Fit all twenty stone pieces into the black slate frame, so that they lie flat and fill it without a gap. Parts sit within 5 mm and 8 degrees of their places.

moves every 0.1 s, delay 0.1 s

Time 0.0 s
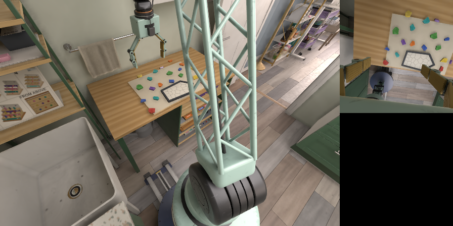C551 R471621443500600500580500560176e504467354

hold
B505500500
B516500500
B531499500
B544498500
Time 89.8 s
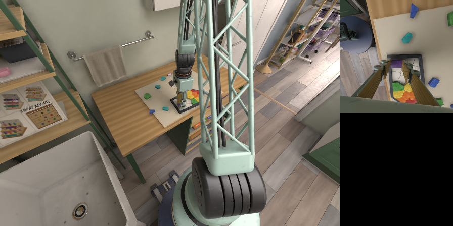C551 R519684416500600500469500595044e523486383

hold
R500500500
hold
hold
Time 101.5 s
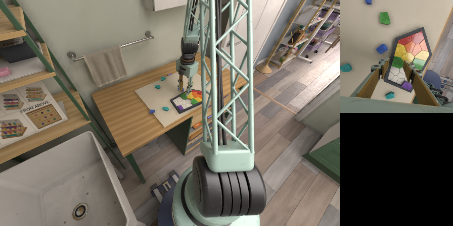C551 R527682449500600500575500434055e530494391

R493501533500459500500
R493507531500461500500
R495509525501468500500
R497510517501478501500
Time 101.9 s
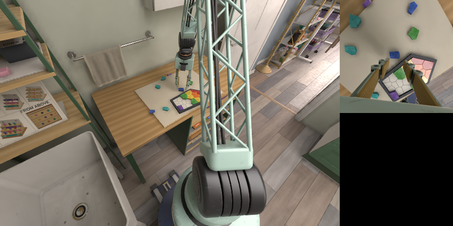C551 R525681460500600499598500480055e528500396

R499507509502488501500
hold
hold
hold
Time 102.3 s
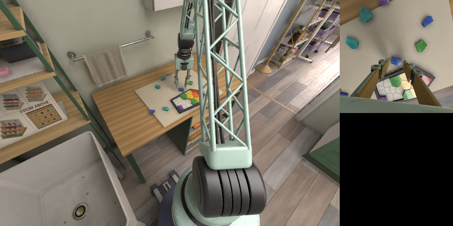C551 R523685467500600499600500509055e528503399

hold
R499508500
R499515501
R499516501
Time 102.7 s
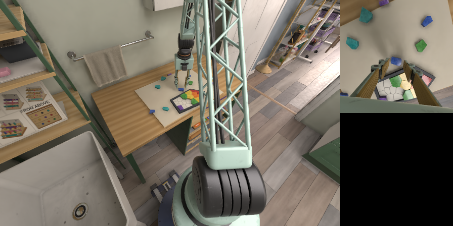C551 R524684467500600500600500508055e528504400

R500509500
R500503500
R500502500
hold
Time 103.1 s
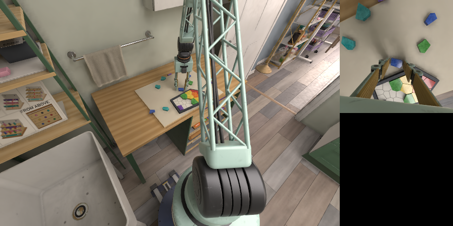C551 R523690467500600500600500508055e527507402

R500500500500500500475
hold
hold
hold
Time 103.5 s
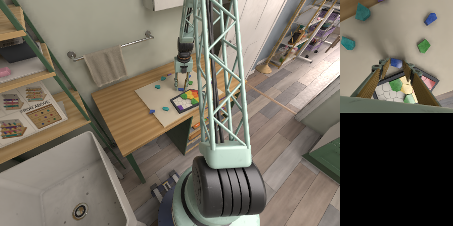C551 R523690467500600500600500508046e527507402

hold
hold
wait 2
R500490500
R501480498500497500500
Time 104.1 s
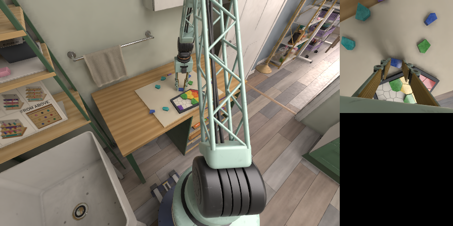C551 R523690467500600500600500508043e527507402

R501477488500486500500
R501482479500474500500
R502488471500465499500
R502490467499460499500
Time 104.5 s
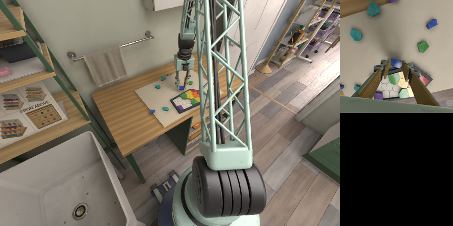C551 R524682462499600501596500527043e528500396

R502495465498458499500
R502497465498458500500
R502499466498458500500
R503500466498458500500
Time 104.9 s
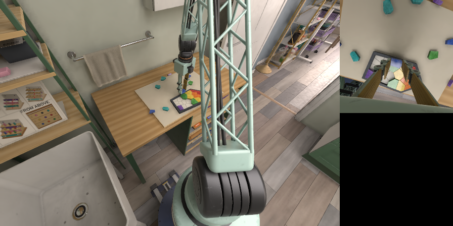C551 R524680448500600501564499577043e528492389

R502501466499458500500
R502502465499458500500
R502502465499459499500
R502504467498460499500
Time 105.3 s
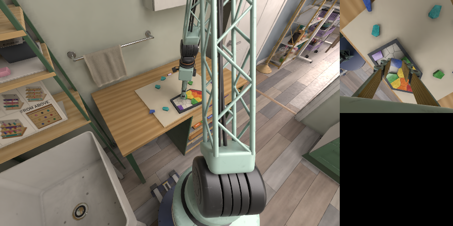C551 R525680436500600501515499599043e528487385

R502504471498464500500
R502504478498473500500
R501505486499483500500
R500506494499492500500
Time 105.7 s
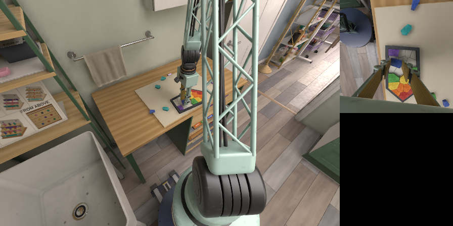C551 R526682422500600501458499591043e528485383

R500506498499497500500
hold
hold
hold
